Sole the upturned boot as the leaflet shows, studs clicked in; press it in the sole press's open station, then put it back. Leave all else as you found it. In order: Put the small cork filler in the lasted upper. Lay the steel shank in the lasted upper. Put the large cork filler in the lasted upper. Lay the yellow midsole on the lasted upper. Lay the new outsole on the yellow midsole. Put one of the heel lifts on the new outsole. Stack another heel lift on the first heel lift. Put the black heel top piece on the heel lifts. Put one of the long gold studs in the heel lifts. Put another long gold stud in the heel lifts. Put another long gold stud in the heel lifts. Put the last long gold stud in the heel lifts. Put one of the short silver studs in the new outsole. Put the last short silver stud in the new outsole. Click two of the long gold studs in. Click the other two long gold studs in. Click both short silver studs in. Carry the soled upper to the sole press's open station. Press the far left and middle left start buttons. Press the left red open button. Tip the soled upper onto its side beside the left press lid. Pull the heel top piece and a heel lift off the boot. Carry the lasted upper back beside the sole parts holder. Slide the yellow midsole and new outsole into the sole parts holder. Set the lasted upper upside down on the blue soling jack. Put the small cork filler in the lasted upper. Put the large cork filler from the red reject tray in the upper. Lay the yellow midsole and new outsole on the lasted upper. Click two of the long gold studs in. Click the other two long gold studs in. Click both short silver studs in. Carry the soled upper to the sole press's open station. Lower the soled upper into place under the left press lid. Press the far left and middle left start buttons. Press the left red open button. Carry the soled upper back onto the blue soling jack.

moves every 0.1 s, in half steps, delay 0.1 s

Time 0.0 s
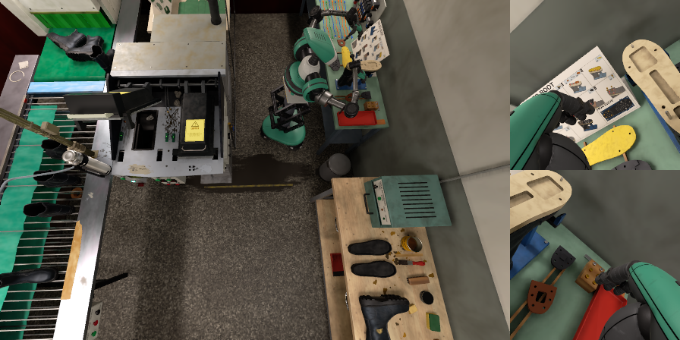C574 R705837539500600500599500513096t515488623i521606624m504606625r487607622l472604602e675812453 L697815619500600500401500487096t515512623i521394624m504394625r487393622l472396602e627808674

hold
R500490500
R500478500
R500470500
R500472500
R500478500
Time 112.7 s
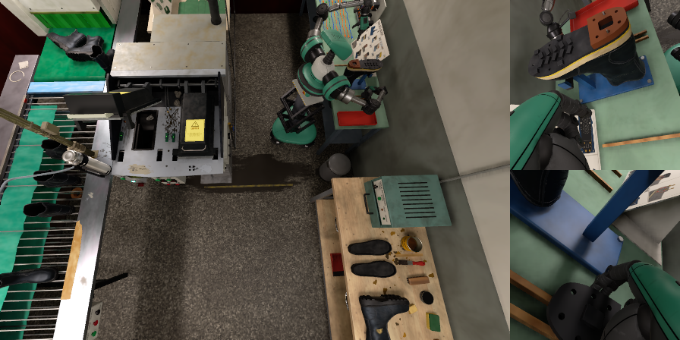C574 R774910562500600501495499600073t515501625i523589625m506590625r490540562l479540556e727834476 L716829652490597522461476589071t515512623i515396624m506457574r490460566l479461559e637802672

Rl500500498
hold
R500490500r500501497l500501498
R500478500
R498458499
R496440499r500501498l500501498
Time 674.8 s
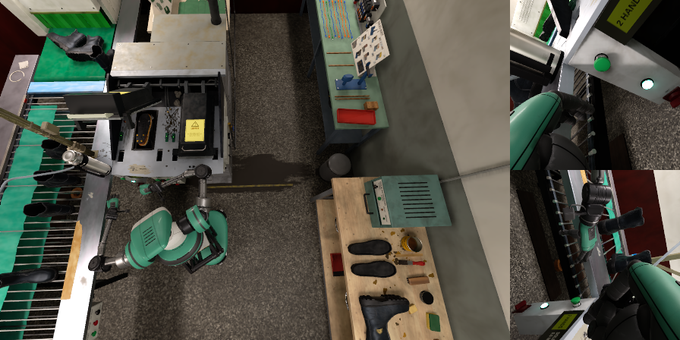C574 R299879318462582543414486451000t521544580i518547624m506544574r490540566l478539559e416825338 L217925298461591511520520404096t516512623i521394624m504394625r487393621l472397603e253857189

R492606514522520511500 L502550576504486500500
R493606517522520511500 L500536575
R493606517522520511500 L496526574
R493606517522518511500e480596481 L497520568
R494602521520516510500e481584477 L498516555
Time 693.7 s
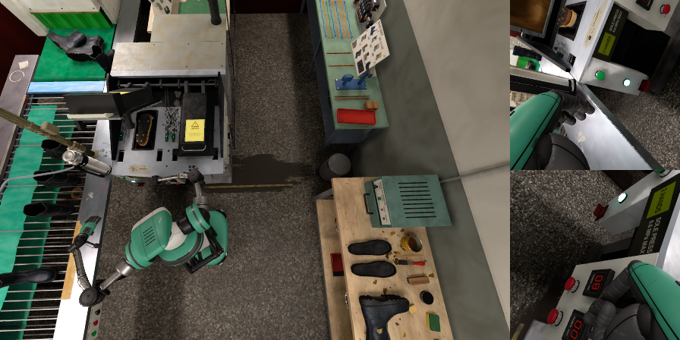C574 R307919338537593510407535513000t521544580i517548624m506544574r490540566l479539559e396851336 L216879247459590513474502403096t516513623i521394624m504393625r487393621l472397603e275823153

R476322458469464518500e504426506
R478312453473460524500e506426502
R481308450480456529500l501500500e507426498
R485306451487454533500e509428495
R491308451492454538500e512430492
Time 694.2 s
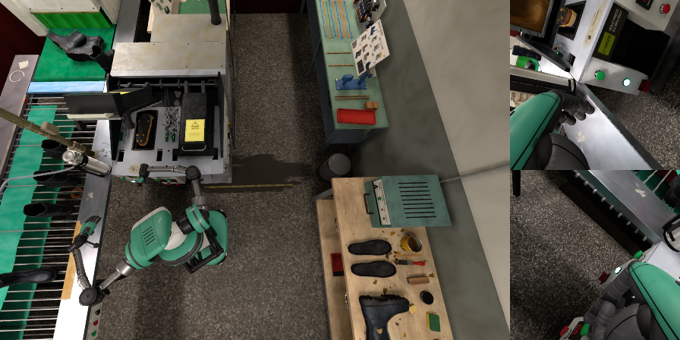C574 R300873328519598496405518473000t521544580i517548624m506544574r490540566l477539560e397832337 L216879248459590513474502403096t516513623i521394624m504393625r487393621l472397603e275823153

R498316450493456538500e511436489
R507332449496460537500e511444489
R511352451499464534500e511452489
R514376454501468530500e509460488
R516400459500474526500e508464490
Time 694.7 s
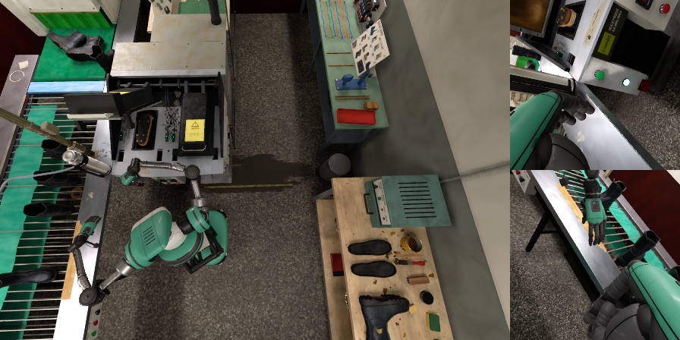C574 R300829315489599494421488440000t521544580i517548624m506544574r490540566l478539560e400816335 L216880247459590513474502403096t516513623i521394624m504393625r487393621l472397603e275823153

R514426469501480520500e509478493
R511448478501486513500e507484494
R505474487500492506500e501492496
hold
hold
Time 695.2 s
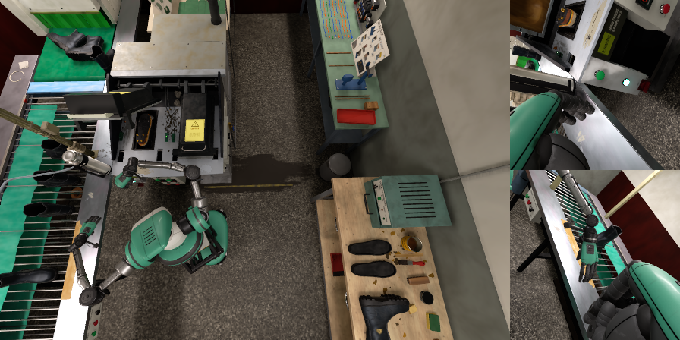C574 R302811307474596492435477427000t521544580i517548624m506544574r490540566l478539560e402810333 L216879248459590513474502403096t516513623i521394624m504393625r487393621l472397603e275823153

hold
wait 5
R502500501
B500500499
B502502493
R501500498 B505506484
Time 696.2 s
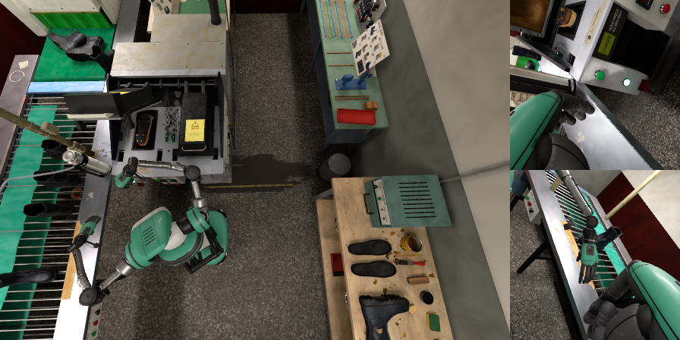C574 R303811307474596492435477427000t521544580i517548624m506544574r490540566l478539560e402810333 L216879248459590513474502403096t516513623i521394624m504393625r487393621l472397603e275823153

B508510473
B511513464
B514515455
B517517447
B519520439
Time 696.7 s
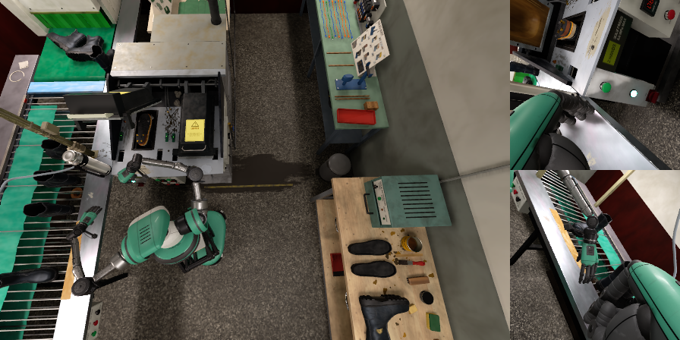C574 R305811317474596495427477436000t521544580i517548624m506544574r490540566l478539560e407810331 L212879268461590518463502407096t516513623i521394624m504393625r487393621l472397603e262823165

B521522432
B523524427
B525525422
B526527418
R501500503 B527527415
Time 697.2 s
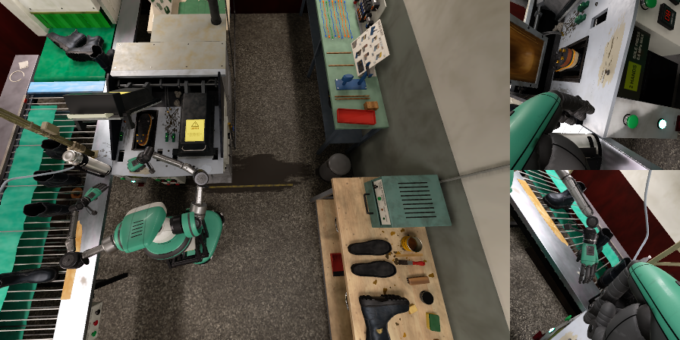C574 R316811336473596502413477456000t521544580i517548624m506544574r490540566l478539560e417810325 L213879313467590527440502420096t516513623i521394624m504393625r487393621l472397603e236823199

B528528414
B528528414
B527528415
B527526417
B526526419
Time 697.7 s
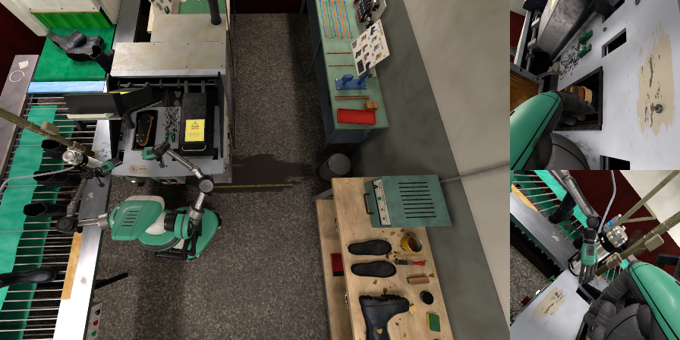C574 R334811356475596510404477485000t521544580i517548624m506544574r490540566l478539560e427810314 L229880365476590536419502442096t516513623i521394624m504393625r487393621l472397603e216823249

B524525423
B522523428
B521521435
B518519442
B515517450
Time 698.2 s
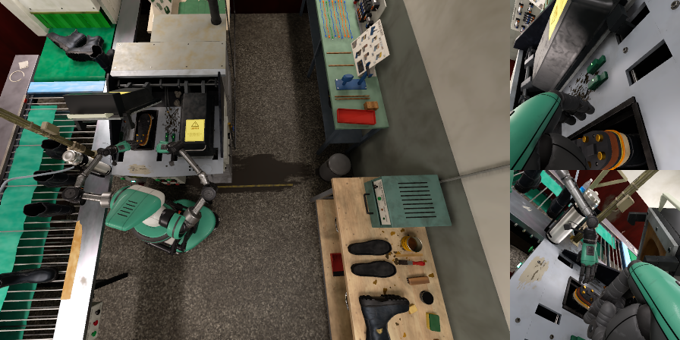C574 R354811367478596516403477510000t521544580i517548624m506544574r490540566l478539560e433810302 L255879402486590540407502464096t516513623i521394624m504393625r487393621l472397603e213823295

B513514458
B510511467
B507508477
B504505487
hold
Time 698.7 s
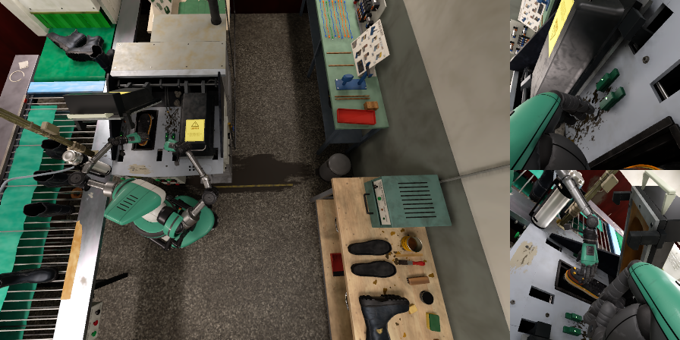C574 R364811371481596518405477522000t521544580i517548624m506544574r490540566l478539560e435810296 L271880418491590542403502476096t516513623i521394624m504393625r487393621l472397603e216823320

hold
hold
hold
hold
hold
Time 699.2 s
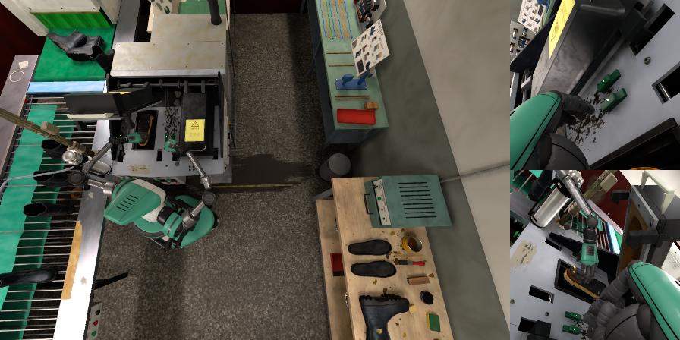C574 R365811370481596519405477522000t521544580i517548624m506544574r490540566l478539560e435810295 L271879418492590542403502477096t516513623i521394624m504393625r487393621l472397603e216823321

L486506525500504500500
L471512551500510500500
L458518578498514499500
L453522591499516497500
L450524594501516498500
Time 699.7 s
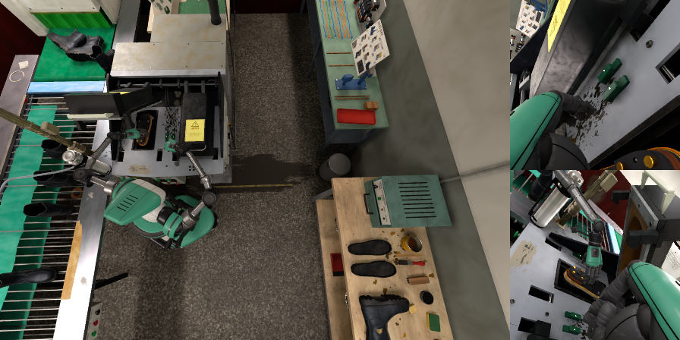C574 R364811370481596519405477522000t521544580i517548624m506544574r490540566l478539560e435810295 L265882430495591542401502484096t516513623i521394624m504393625r487393621l472397603e217828329

L451522590500514500500
L459518576500512500500
L469514557500510500500
L481506531
hold
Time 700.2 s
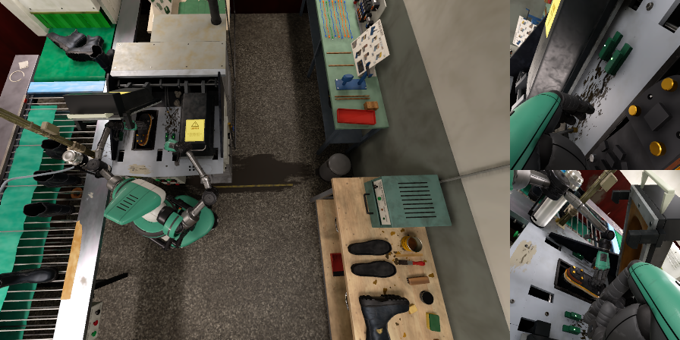C574 R365811371481596519405477522000t521544580i517548624m506544574r490540566l478539560e435810295 L255887449502591542400504496096t516513623i521394624m504393625r487393621l472397603e226839348

hold
L498498499
hold
hold
hold
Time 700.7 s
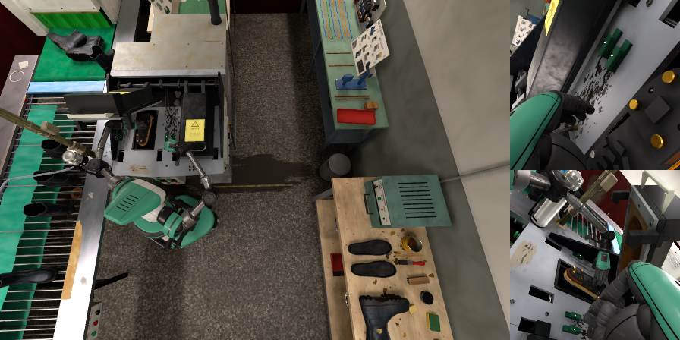C574 R365811371481596519405477522000t521544580i517548624m506544574r490540566l478539560e435810295 L254887450501591542400503496096t516513623i521394624m504393625r487393621l472397603e227840350

L499522502
L500546504503500499500
L500556504
L500552504501502498500
L500548500
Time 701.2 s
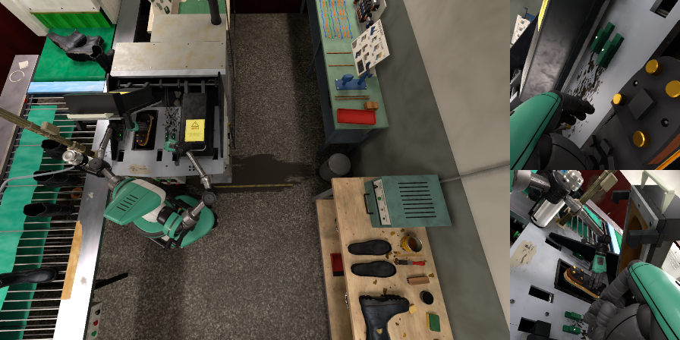C574 R364811371481596519405477522000t521544580i517548624m506544574r490540566l478539560e435810295 L254895451501590543400504496096t516513623i521394624m504393625r487393621l472397603e228841351

L501546498
L500542500
L500540500
L500524500
hold
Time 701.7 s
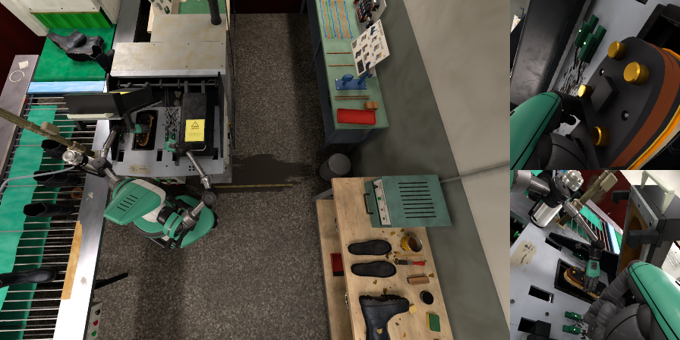C574 R364811371481596519405477522000t521544580i517548624m506544574r490540566l478539560e435810295 L254907451502590543400504497096t516513623i521394624m504393625r487393621l472397603e230844353

L501500498
hold
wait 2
L501502498
L500504496t499491502i500508502m500504501r500504500l500503502
L500504496t499489502i500510502m500506501r500506500l500504502
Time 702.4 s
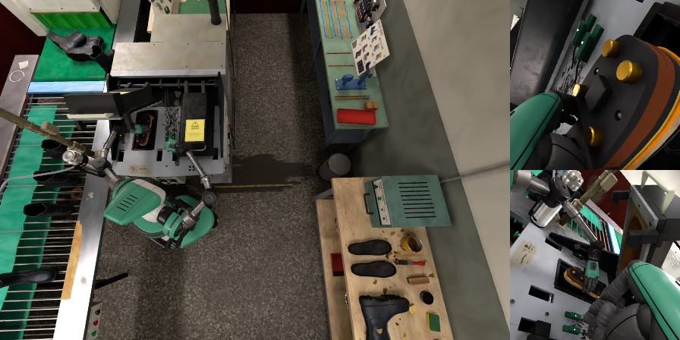C574 R365811371481596519405477522000t521544580i517548624m506544574r490540566l478539560e435810295 L255907451502590543400504497096t516512623i521394624m504394625r487393621l472397603e230845353

Li500504501m500505500r500506500l500504502
L498502499t500499500m500504499r500506500l500505502
Lm500504500r500506500l500505502
Lm500505500r500501500l500505502
Lm500506500l499506501
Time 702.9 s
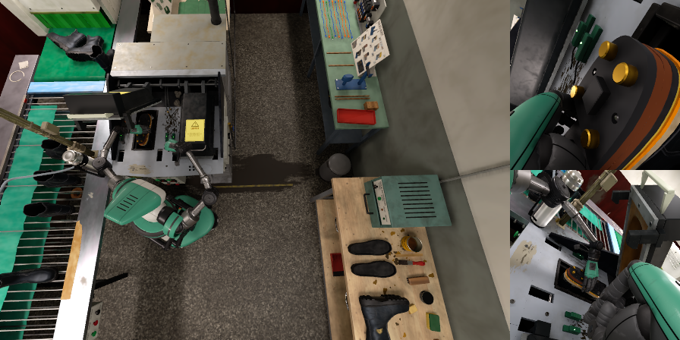C574 R365811371481596519405477522000t521544580i517548624m506544574r490540566l478539560e435810295 L255908451502590543400504497091t515505624i521398625m504400625r487400621l473408608e230845353

Lt500489501i500506501m500502500r501503501l499495498
Lt501466501i500518503m500507501r501506501
Lt503447494i500528502m500514500r501509501
Lt503445490i500530501m500518499r500510501
Lt503445489i500531500m500520498r500511501l499498499
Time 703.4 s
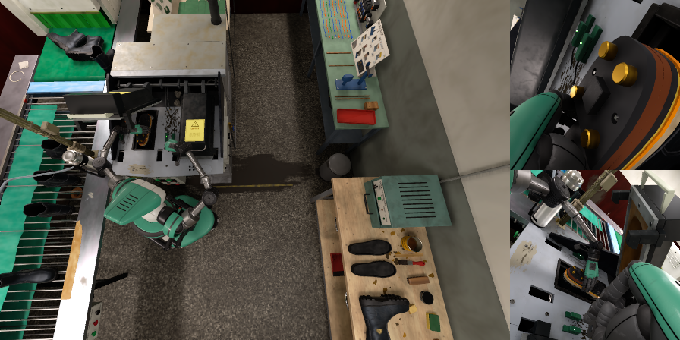C574 R365811371481596519405477522000t521544580i517548624m506544574r490540566l478539560e435810295 L255908451502590543400504497081t515499625i521403625m504402625r488400621l473407608e230845353

hold
hold
L500502500i500528501
hold
L500504500
hold
L500506500
L500508500
hold
L500510500
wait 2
L499504502
L499498502
L500492500
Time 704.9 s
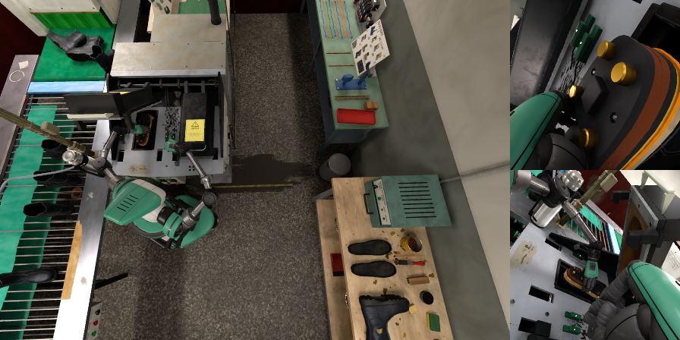C574 R365811370481596519405477522000t521544580i517548624m506544574r490540566l478539560e435810295 L255908451503590543400504497081t515499625i521404625m504402625r487400621l473409609e230845353

L500486500
L500476500
L500466500
L500456500503498499500
L501452496
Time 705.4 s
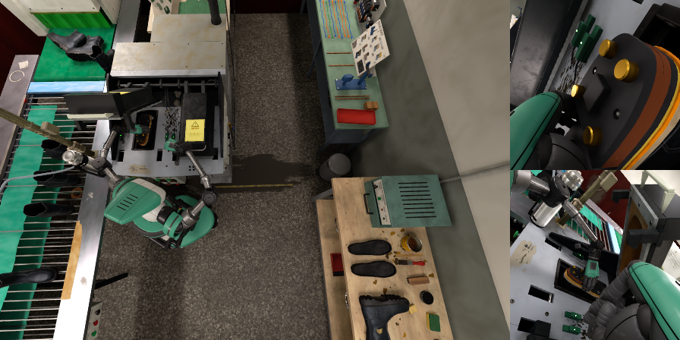C574 R364811371481596518405477522000t521544580i517548624m506544574r490540566l478539560e435810295 L254907451502591542400504497081t519499625i521404625m504403625r488401621l473409609e230844352

L502456494t497446489m500519499r500510501
L503470493
hold
hold
Lt496446489
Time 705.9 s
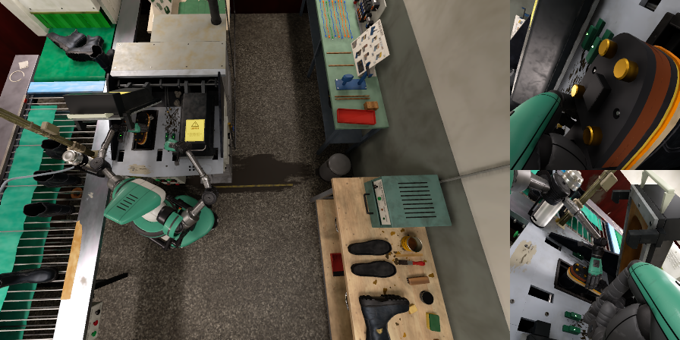C574 R364811371481596518405477522000t521544580i517548624m506544574r490540566l478539560e435810295 L254901451502590543400504496081t519499625i521404625m505403625r488402621l473409608e228842351

L501486496
hold
hold
Lt496446489m500519499r501510501
L500484494
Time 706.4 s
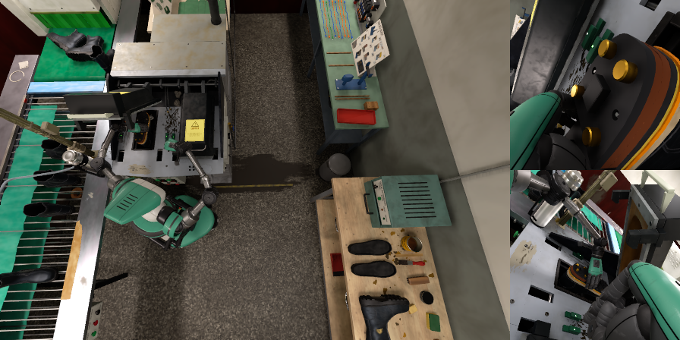C574 R364811371481596518405477522000t521544580i517548624m506544574r490540566l478539560e435810295 L254901451502590543400504496081t518499625i521404625m505403625r488401621l473409608e229843351

L500470496502500501500
L501452496
L501442496504498501500t503445489i499529501m499517499r499508501l500498499
L502442494
L501444492
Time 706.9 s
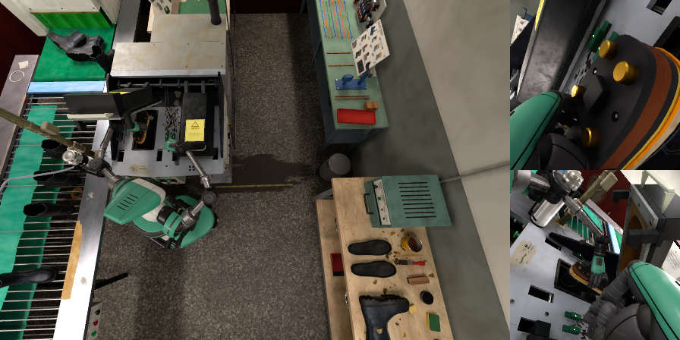C574 R364811371481596518405477522000t521544580i517548624m506544574r490540566l478539560e435810295 L254895451501590544400504496081t517499625i522404625m505402625r488401621l473409608e228841350

L501442492502498501500
L502442490504498501500t498445488i499530500r500507501
L503442488504498501500
L503444488504498500500t497445489
L503444488504496500500
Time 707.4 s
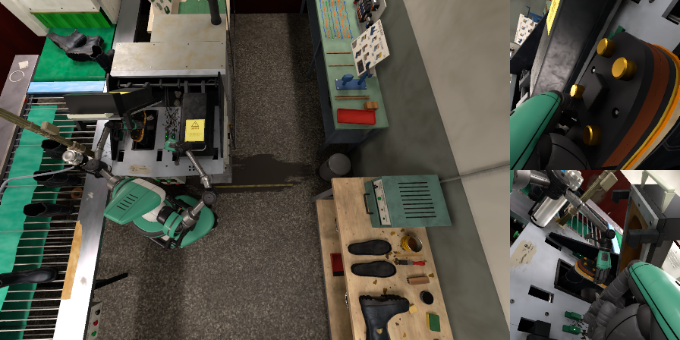C574 R364811371481596518405477522000t521544580i517548624m506544574r490540566l478539560e435810295 L254884450500589545400502494081t520499625i521403625m505402625r488401622l473410609e226838348

L503444486504496500500
L501444486t496445489m500518499r501507501
L504444484504498500500
L503444486504496500500
L503444486504496501500
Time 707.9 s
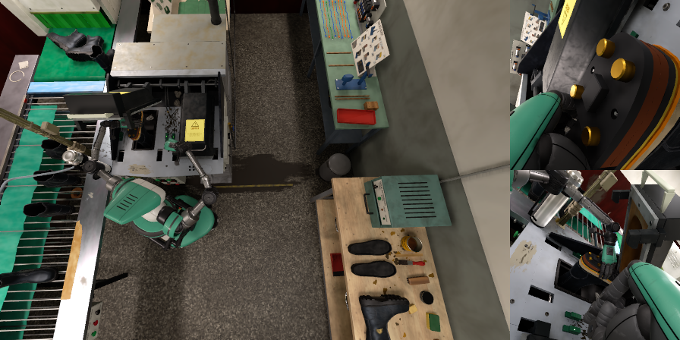C574 R364811371481596518405477522000t521544580i517548624m506544574r490540566l478539560e435810295 L255873448498588547400503492081t519499625i522404625m505402625r489401622l473410609e223836344

L503444486504496500500t496445489
L504444484
L503448486504498500500
L503462488
hold
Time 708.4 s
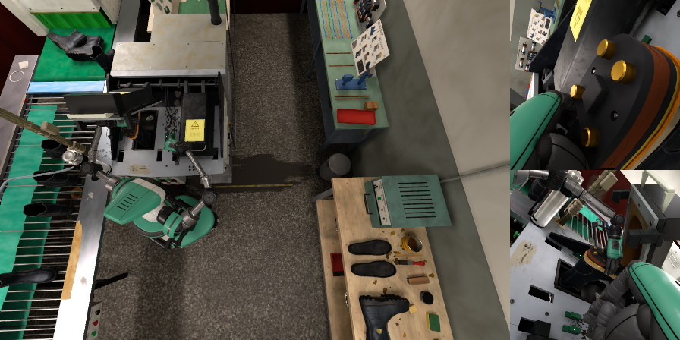C574 R364811371481596518405477522000t521544580i517548624m506544574r490540566l478539560e435810295 L255862446497587550401503489081t517499625i522404625m505402625r489400622l473410609e222834342

hold
hold
hold
hold
L504484491
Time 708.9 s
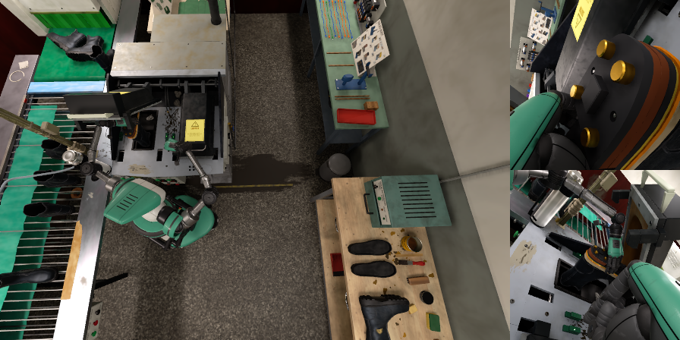C574 R364811371481596518405477522000t521544580i517548624m506544574r490540566l478539560e435810295 L255861446496587550401502489081t517499625i522404625m505402626r489400622l473409609e222834341

L504482491
L504484491
hold
hold
hold
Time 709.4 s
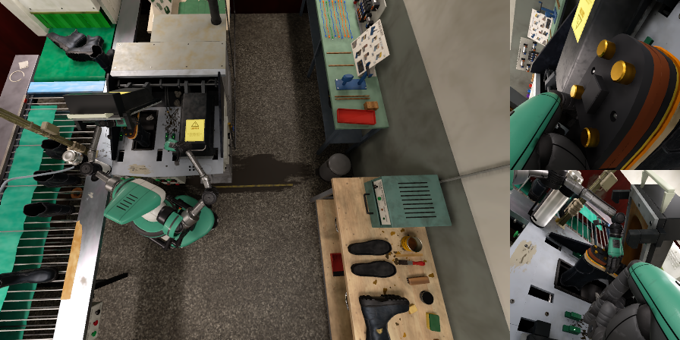C574 R364811371481596518405477522000t521544580i517548624m506544574r490540566l478539560e435810295 L255861445496586550401502489081t517499625i522404625m505402626r489400622l473409609e222833341

L502472490504498500500
L503458486504496500500e494504493
L505448483506496500500t502445489m499518499r499507501e494502489
L506450481506498500500
L503454482506496500500
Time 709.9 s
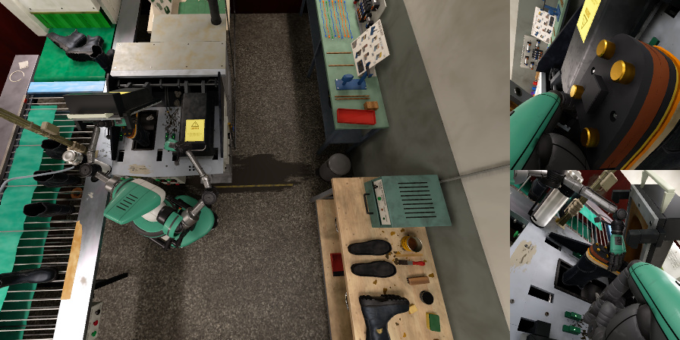C574 R364811371481596518405477522000t521544580i517548624m506544574r490540566l478539560e435810295 L256855443495585553401503487081t520499625i522403625m505402626r488401622l473409608e221833339

L504454480505496498500
L506462468
L510470454t497445489
L510480444
L509482439500498500500
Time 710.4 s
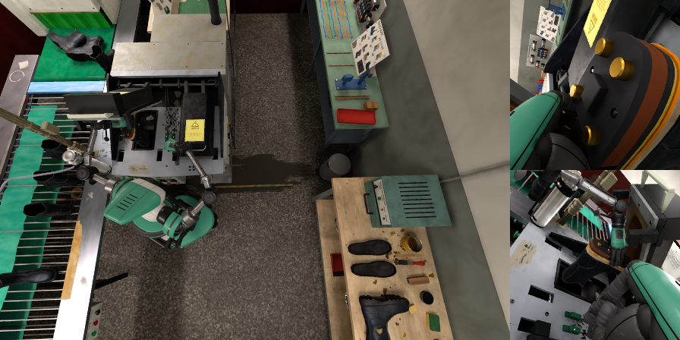C574 R364812371481596518405477522000t521544580i517548624m506544574r490540566l478539560e435810295 L257849437495584554401504485081t520499625i522403625m505402626r488401622l473409608e218832334

L509484439
L510486442498500499500t496445489r500506501
L510486442498500499500
L510486442498500499500
L513484441498500499500
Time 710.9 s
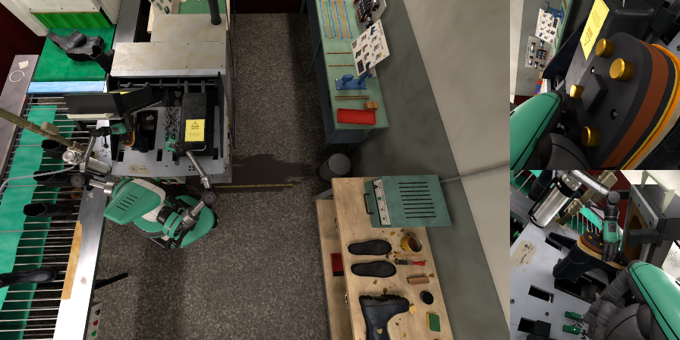C574 R364811371481596518405477522000t521544580i517548624m506544574r490540566l478539560e435810295 L259849423494585553401504484081t519499625i522403625m505402626r488401622l473408608e215829321

L515484441498502499500t496445488r501506501
L517484442498504499500
L517484440498504499500
L521484435496506500500
L527484431496508500500
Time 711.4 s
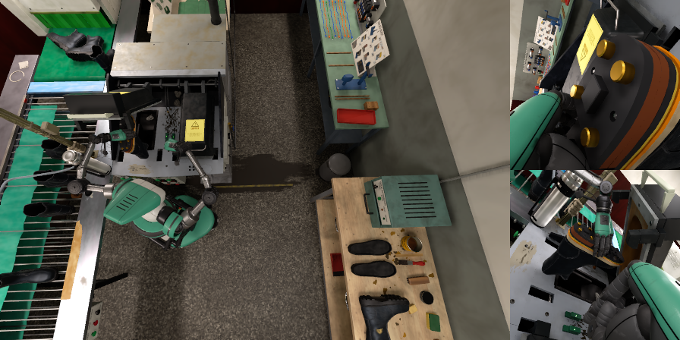C574 R364811371481596518405477522000t521544580i517548624m506544574r490540566l478539560e435810295 L263848409496586551401504486081t517498625i522404625m505402626r489400622l473408608e213828310

L532482431496510499500
L534482432496512499500
L535482432496514500500
L537482435496514500500
L534484440496512500500
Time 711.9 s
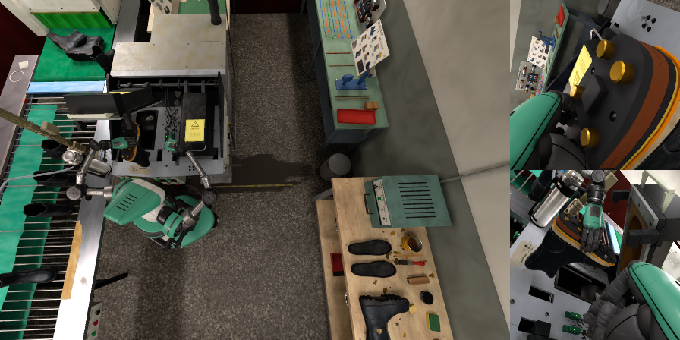C574 R364811371481596518405477522000t521544580i517548624m506544574r490540566l478539560e435810295 L272847392501588548400503496081t517499625i522404625m505402626r489400622l473408608e213829301

L529484449496510499500
L517486468496506499500
L506488485
L500490496
hold
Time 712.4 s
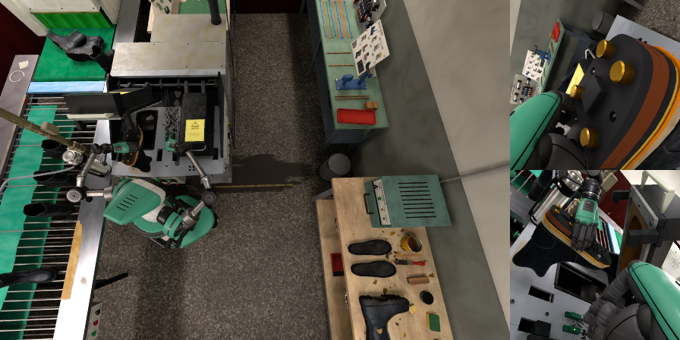C574 R364811371481596518405477522000t521544580i517548624m506544574r490540566l478539560e435810295 L277846384504589545400504502081t517498625i522404625m505402626r489400622l473408608e213830298

hold
hold
hold
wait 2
R520502478502500501500 L490488470502496501500
R539504455503500503500 L481482445502490501500
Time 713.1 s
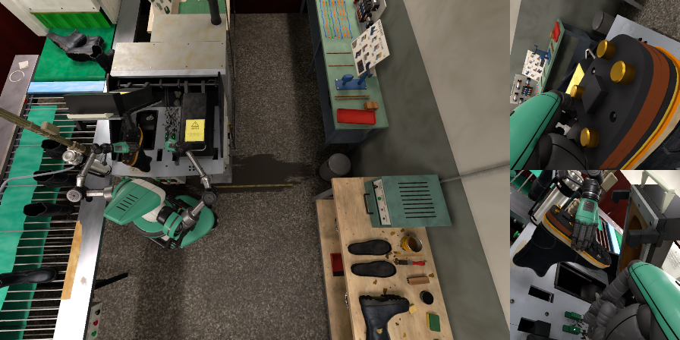C574 R364811371481596518405477522000t521544580i517548624m506544574r490540566l478539560e435810295 L277846384504589545400504501081t517498625i522403625m505402626r489400622l473408608e213830298

R560506431505500504500 L481468428500480500500e508536441
R569506420507500505500 L491454430500474500500e506546464
R575510420504502506500 L503446449498470499500e500534494
R574510422504502506500 L514438469498468499500e494510519
R574510422504500506500 L524434484498468499500e489496545
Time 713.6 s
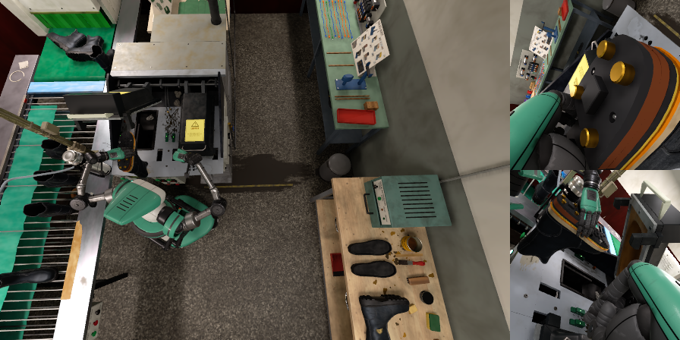C574 R380814354477595523407472522000t521544580i517548624m506544574r490540566l478539560e447817280 L274839370495590544402504482081t516498625i522404625m505402626r489400622l473408608e215838287

R575510420505500504500 L528432490498468499500e487480553
R575510420505500504500 L530436490498468499500t500445489m500518499r499506501e492464548
R576510418505500504500 L530440488498468499500
R576510418504500506500 L533448487500468500500
R575510420504500506500e501524406 L535456488501468498500
